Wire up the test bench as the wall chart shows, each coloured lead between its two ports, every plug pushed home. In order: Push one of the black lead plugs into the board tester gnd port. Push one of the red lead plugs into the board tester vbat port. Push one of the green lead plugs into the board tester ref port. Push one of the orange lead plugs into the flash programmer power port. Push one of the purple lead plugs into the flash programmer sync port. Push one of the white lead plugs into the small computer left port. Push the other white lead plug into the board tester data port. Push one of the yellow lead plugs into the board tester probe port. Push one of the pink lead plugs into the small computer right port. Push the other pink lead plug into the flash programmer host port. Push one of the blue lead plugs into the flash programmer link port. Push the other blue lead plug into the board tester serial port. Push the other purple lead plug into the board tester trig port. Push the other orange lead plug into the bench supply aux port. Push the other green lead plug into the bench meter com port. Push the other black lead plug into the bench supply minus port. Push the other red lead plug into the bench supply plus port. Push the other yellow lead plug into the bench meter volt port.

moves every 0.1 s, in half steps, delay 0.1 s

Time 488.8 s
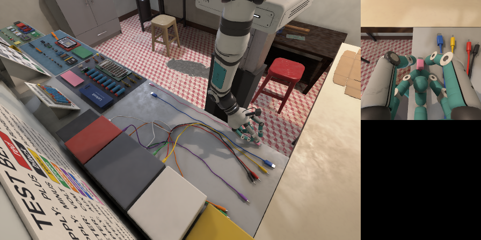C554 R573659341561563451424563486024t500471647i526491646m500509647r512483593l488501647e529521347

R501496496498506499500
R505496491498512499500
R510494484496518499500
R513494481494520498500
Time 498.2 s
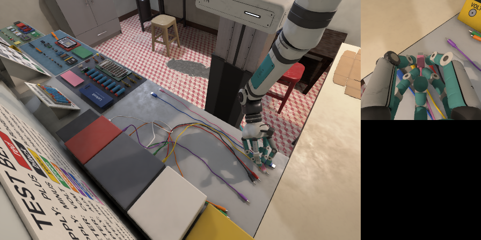C554 R570655313510560421436565541024t500471647i526491646m506507647r512483593l492497647e566517346

R477494500502538501500
R474494502502540501500
R473494505502540501500
R471494509502538501500l504502498
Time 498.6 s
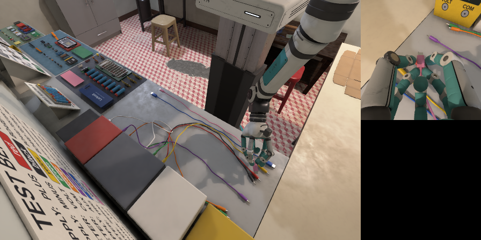C554 R565654313488561422450564558023t500471647i526491646m506507647r512483593l492497646e575515349

R470494508502538501500l503502498
R470496508502540501500l503501499
R470496507502540501500
R470494507502538501500l502501499
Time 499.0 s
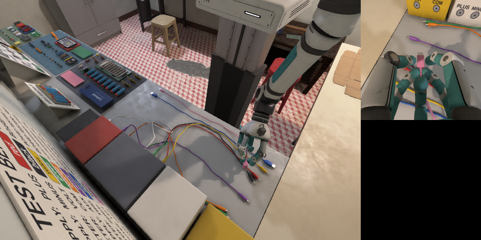C554 R557654315467562429468563571023t500471647i526491646m506507647r512483593l492497647e581513351

R468494508503538499500l503501498
R466494512503538499500l502501499
R462494517503538499500
R453494526501538498500
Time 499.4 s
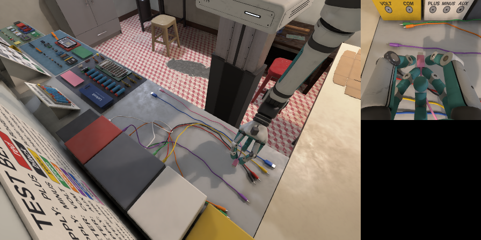C554 R550653317449564442490562578024t500471647i526491646m506507647r512483593l492497647e582511352

R444494533501538498500
R435494547503540499500
R428492555503538499500
R421492564503536499500
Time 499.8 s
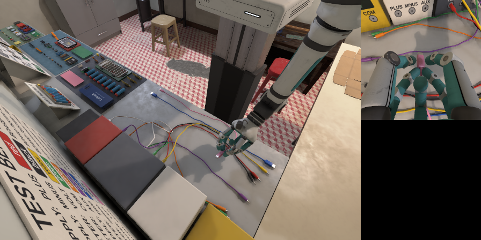C554 R537652325436565460513561578024t500471647i526491646m506507647r512483593l492497647e578509350

R423492564501534498500
R451494542500522500500
hold
hold
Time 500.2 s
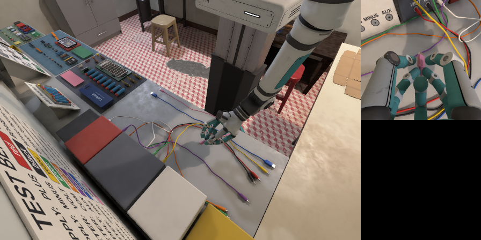C554 R524651335430566473529561574024t500471647i526491646m506507647r512483593l492497647e569507348

hold
R499500502
R496500505
R472496526501508498500
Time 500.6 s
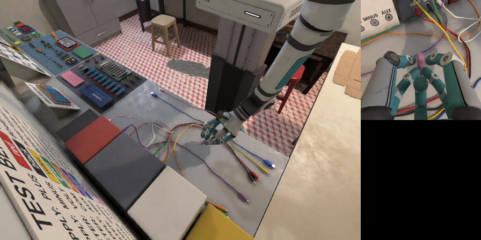C554 R524651335430566473529561574024t500471647i526491646m506507647r512483593l492497647e569508348

R439494553501518498500
R419492569501522498500
R416494572501518498500
R419494574501514498500
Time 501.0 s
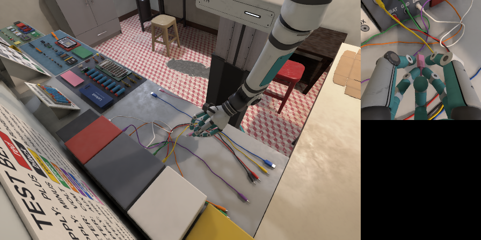C554 R511650346428567482538560570024t500471647i526491646m506507647r512483593l492497647e559507346

R421494576500510500500
R419494576500508500500
R417496575
R418496573
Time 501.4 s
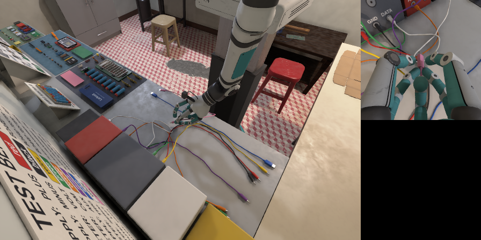C554 R493649362428568488544559568024t500471647i526491646m506507647r512483593l492497647e537507347

R418498573497502501500
R417498569
R418498567499498502500
R418500565501494504500
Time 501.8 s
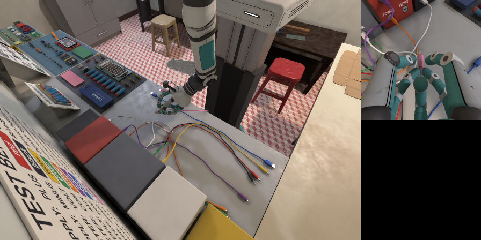C554 R475649376428568488544559567024t500471647i526491646m506507647r512483593l492497647e508509356

R418502560499490504500
R415502555499488504500
R414504553499486504500
R411506548498480506500
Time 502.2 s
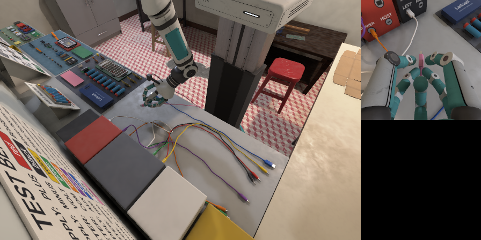C554 R456650388427566482538560570024t500471647i526491646m506507647r512483593l492497647e481511378

R411506543496476505500
R412506535496474505500
R416506524496472505500
R420508512498470506500
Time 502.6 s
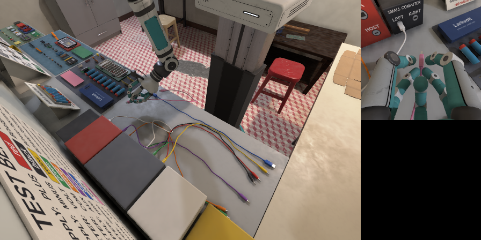C554 R437651396429563469523563574024t500471647i526491646m506507647r512483593l492497647e465512408

R423508501498468506500
R430508488496466505500
R435506480497466503500
R444506478497470503500
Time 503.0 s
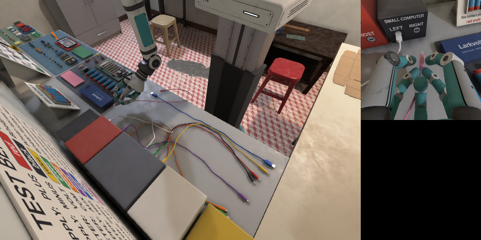C554 R421654394436559451502565576024t500471647i526491646m506507647r512483593l492497647e462514424

R454506480497474501500
R467504484497480501500
R478500490497486501500
R489500496
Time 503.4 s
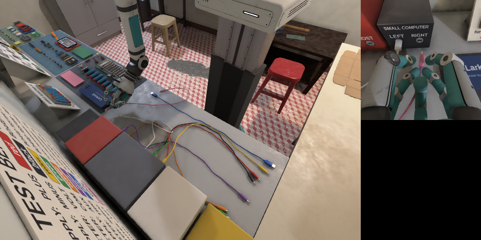C554 R412655390445558440488566574024t500471647i526491646m506507647r512483593l492497647e461518428

R496498499500498500500
hold
hold
hold
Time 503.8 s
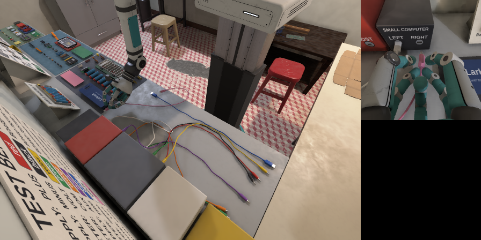C554 R411655389446558439487566574024t500471647i526491646m506507647r512483593l492497647e461518429

hold
hold
R504498499
hold
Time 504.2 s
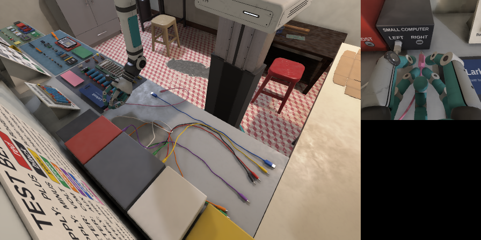C554 R411655389446558439487566574024t500471647i526491646m506507647r512483593l492497647e461518429

R503498499
hold
hold
R501498498503498503500
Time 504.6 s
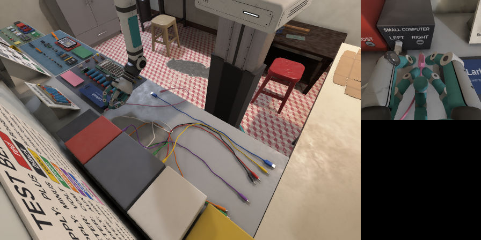C554 R411655389446558439487566574024t500471647i526491646m506507647r512483593l492497647e461518429

R501498496508498507500
R498500493516498514500
R497500490523498521500
R496500488526498524500
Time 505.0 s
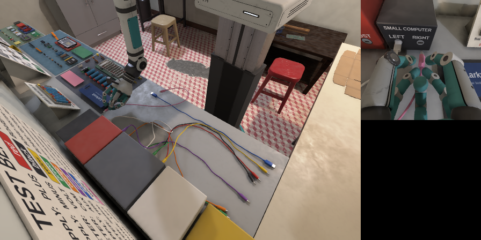C554 R410655388442558443481558579024t500471647i526491646m506507647r512483593l492497647e461518426

R496500488528498524500
R498502489528496524500
R496502488528496524500
R496502488528496524500
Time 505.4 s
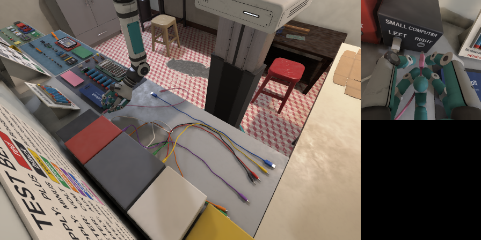C554 R409656386433558453470537588024t500471647i526491646m506507647r512483593l492497647e462518419

R496500488527496526500
R495500490525496526500
R495502490524496521500
R496502492518496515500
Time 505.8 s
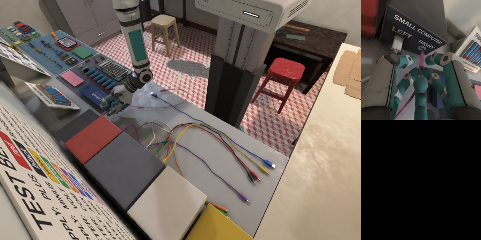C554 R407657383425553461462513592024t500471647i526491646m506507647r512483593l492497647e464522411

R499500496511498510500
R500498500506500506500
R502498501501500503500
hold
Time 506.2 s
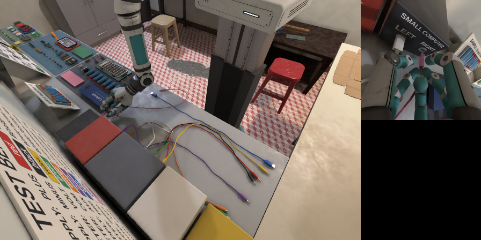C554 R406657383422551464460503592024t500471647i526491646m506507647r512483593l492497647e465524408

hold
hold
hold
hold
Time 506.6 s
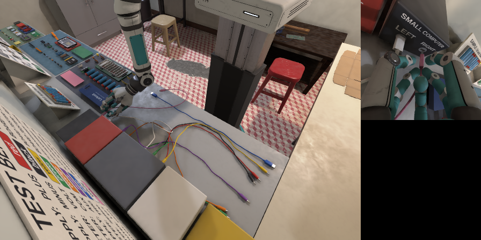C554 R406657382422550464460504592024t500471647i526491646m506507647r512483593l492497647e465524408

hold
hold
hold
hold
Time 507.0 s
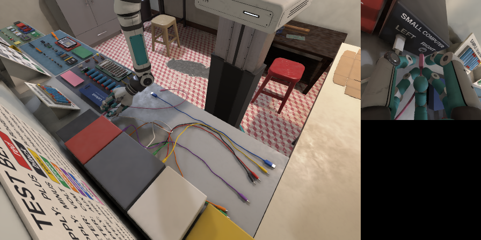C554 R406657382422550464460504592024t500471647i526491646m506507647r512483593l492497647e465524408

hold
hold
hold
hold
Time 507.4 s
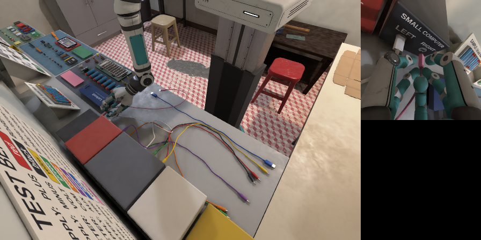C554 R406657382422550464460504592024t500471647i526491646m506507647r512483593l492497647e465524408

hold
hold
hold
hold
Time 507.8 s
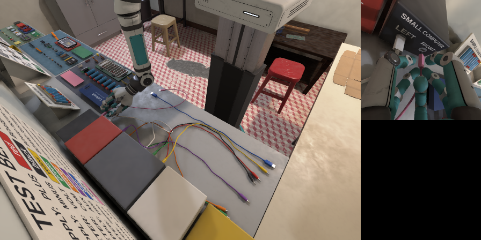C554 R406657382422550464460504592024t500471647i526491646m506507647r512483593l492497647e465524408

Rt500507500
hold
Rt500507500
hold
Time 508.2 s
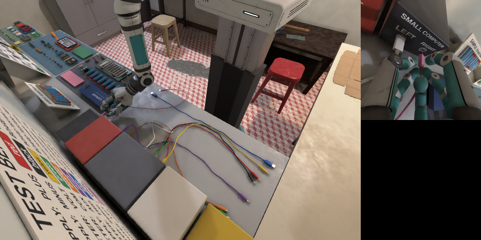C554 R406657382422550464460504592020t500477647i526491646m506507647r512483593l492497647e465524408

hold
hold
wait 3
R498498499504500508500
R499500497508500513500
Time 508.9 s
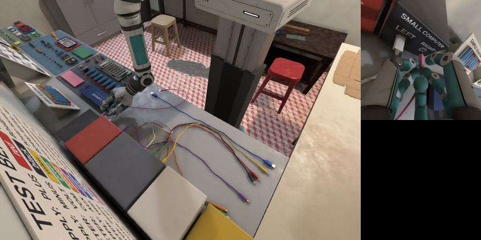C554 R406657383421550464460504592018t500479647i526491646m506507647r512483593l492497647e465524408

R499500497510500514500
R499498497510502514500
R501500498505502510500
hold
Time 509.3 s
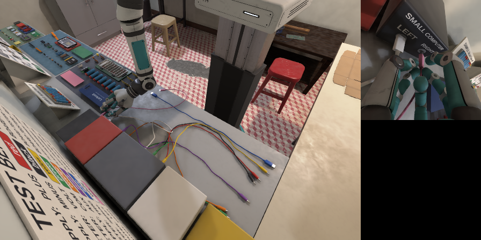C554 R406657382416544468461493592018t500479647i526491646m506507647r512483593l492497647e466527405

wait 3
R501498503
hold
R501498503
hold
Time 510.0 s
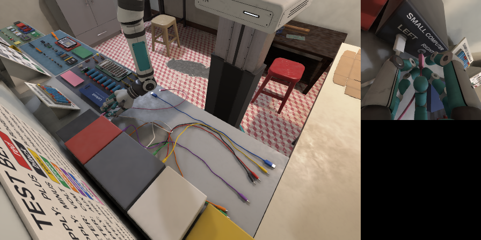C554 R406657382416543468461493592018t500479647i526491646m506507647r512483593l492497647e466528405

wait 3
R500496500
hold
R501498498
R499498497
R499498497
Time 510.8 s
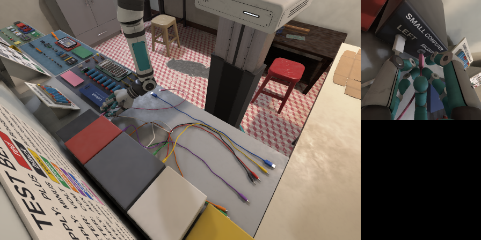C554 R405657382416543468461493592018t500479647i526491646m506507647r512483593l492497647e466528405

R499498497
hold
hold
hold
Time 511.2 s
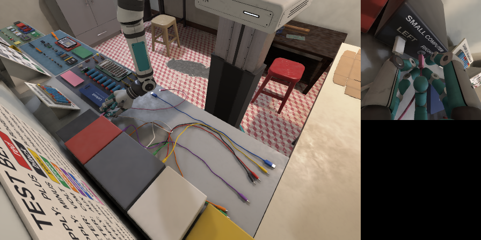C554 R405657381416543468461493592018t500479647i526491646m506507647r512483593l492497647e466528404

Ri496502501
hold
hold
R500498500i496501500
Ri496501500
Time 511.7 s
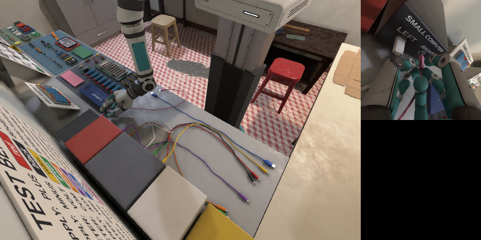C554 R405657381416543468461493592018t500479647i523493647m506507647r512483593l492497647e466528404

Ri496501500
Ri496501500
Ri496501500
Ri496502500
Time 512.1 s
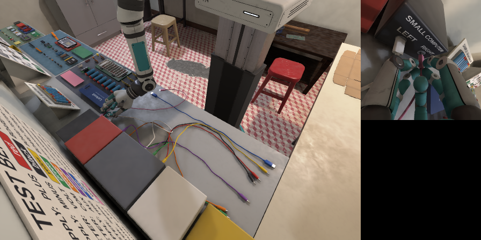C554 R405657381416543468461493592018t500479647i519494647m506507647r512483593l492497647e466528404

Ri495502499
hold
hold
Ri496501500
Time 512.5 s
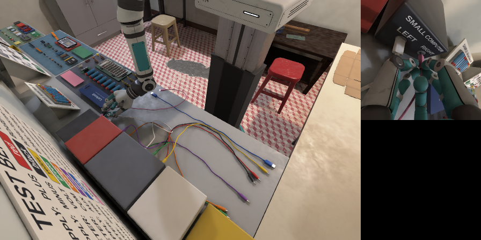C554 R405657381416543468461493592018t500479647i515495647m506508647r512483593l492498647e466528404

hold
hold
Ri495502499
Ri497502498
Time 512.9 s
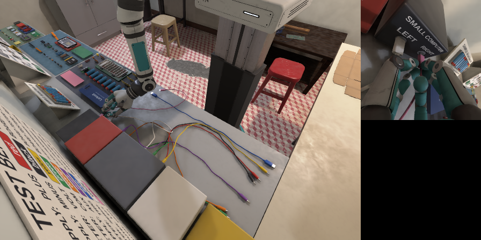C554 R405657381416543468461493592018t500479647i513495648m506508647r512483593l491498647e466528404

hold
Ri500501499
Ri499501498
Ri499501499
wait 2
R498498499
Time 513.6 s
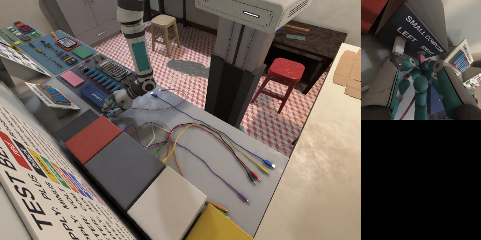C554 R405657381416543468461493592018t500479647i513496647m505508647r512483593l491498647e466528404

R497498497
R498498495
R498498495i499500500
R498498495
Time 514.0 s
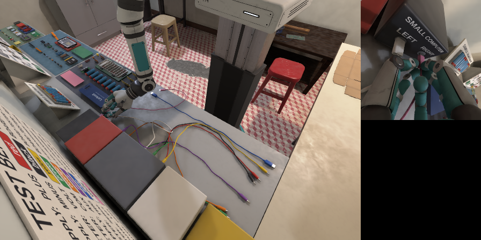C554 R405657381416544468461493592018t500479647i513496647m505508647r512483593l491498647e466528404

Rm497494497
Rm497493496
R497498497m498492496
Rm498491496
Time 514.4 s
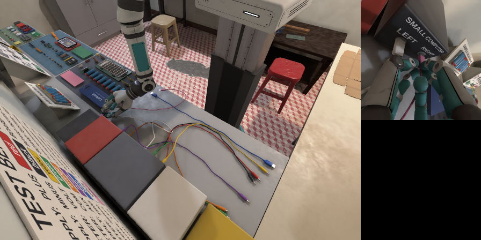C554 R405657380416544468461493592018t500479647i512496647m505508647r512483593l491498647e466528404

R496498494499498497500m499491496
R496496492497498497500m499490495
R494496492497500497500m499490495
R493496491497500497500m499489495
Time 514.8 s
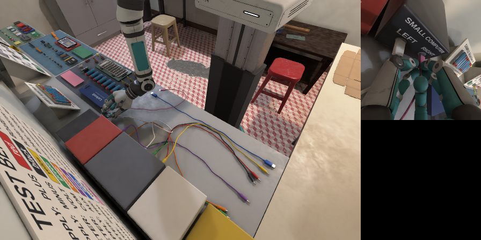C554 R405657380417545467461495592018t500479647i512495647m505507646r512483593l491498647e466528404

Ri499501499m500489495
hold
Rm500491496
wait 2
R493496491496498499500
R491496490495498496500
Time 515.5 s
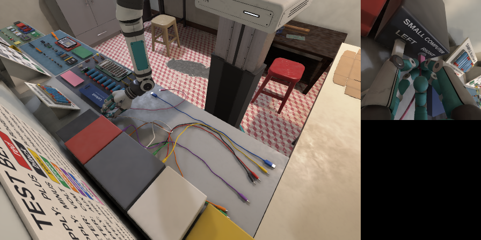C554 R404657380417546467462497592018t500479647i512495647m505507646r512483593l491497647e466527404

R489494490495498496500m500494497
R489494490495498496500l505501498
Rl508501496
Rl510500495
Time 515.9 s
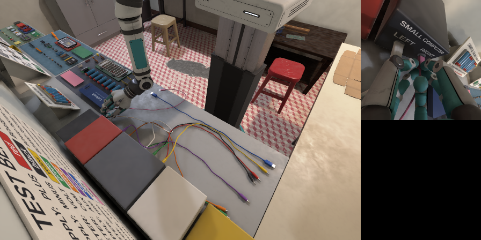C554 R404657380419548466461501592018t500479647i512495647m503508646r512483593l490498647e466526405

Rl510499495
Rm501494498l510498495
hold
R491496490498498499500l511497495
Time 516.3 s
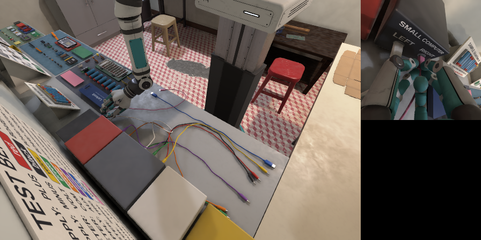C554 R404657380419548465461501592018t500479647i512496647m504508645r512483593l490498647e466526405

R489496488496498499500
R488496487496498499500
R488494487496498499500
hold
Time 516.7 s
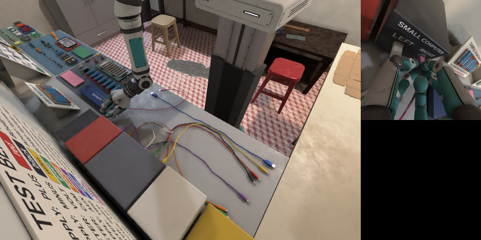C554 R404657380420549465461503592018t500479647i512496647m504507645r512483593l491497647e466525406

hold
Rl505501498
Rl507502496
Rl508501496
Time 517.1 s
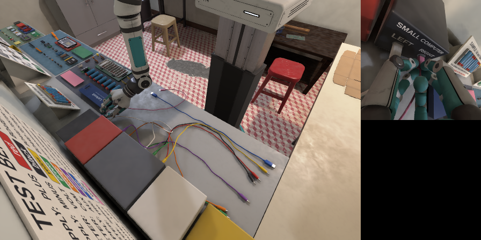C554 R404657379421549464461504592018t500479647i512496647m504508645r512483593l490498647e465525406

R491498489500500500500m500496499l509500495
R491496490498500499500
Rl510499495
R491496490498498499500
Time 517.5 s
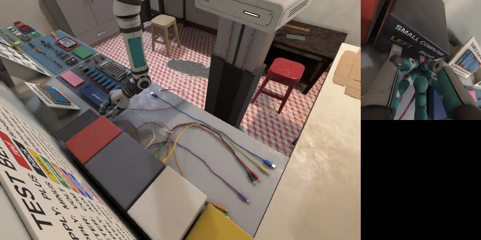C554 R403657379421550464462505592018t500479647i512496647m503508645r512483593l490498647e466525405

hold
hold
R496496494496500499500
R500496500493500495500
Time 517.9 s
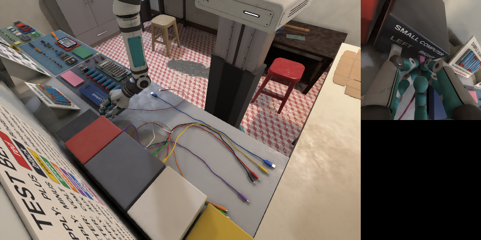C554 R403657379422550464462506592018t500479647i512496647m503508645r512483593l490498647e465524406

R502498505493500495500
R506498508493500495500l507501497
hold
R505496504499500497500i499501500l507504496
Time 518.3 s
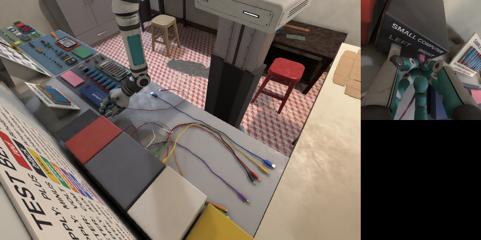C554 R403657380423552462462512592017t500479647i512495647m505506646r512483593l491496647e465524408

Rl504503498
R504498501l503502498
Rt500493499i504499500m502504500l496500500
hold
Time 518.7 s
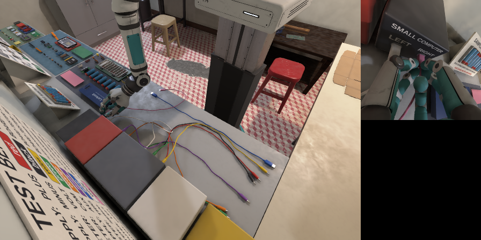C554 R404657380424552462462512592018t500479647i513495648m505506646r512483593l491496647e465523408

Rt500493500i504499500l496500500
Ri504499500m502503501l496499500
Ri504499500l498499500
Ri504499500
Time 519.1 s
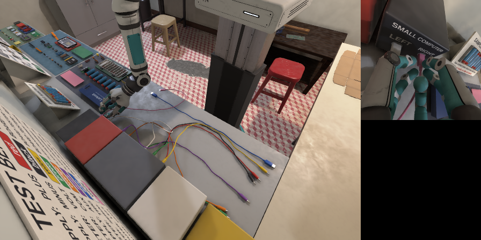C554 R404657380424552462462512592026t500472646i517494647m507510646r512483593l487496647e465523408

Ri504499500
Ri504499500
Ri504499499
Ri504499499
